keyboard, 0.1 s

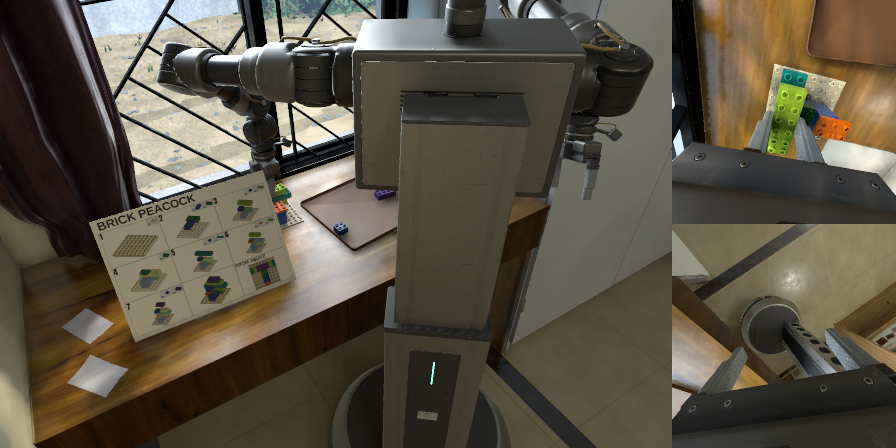R 540 708 987, -6 94 -34, 23 -32 -92, 110. L -246 838 1223, -1 100 1, 49 1 -87, 30. Base. Camera 924, -3 63 78, 100 5 0

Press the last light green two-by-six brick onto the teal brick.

L> x30
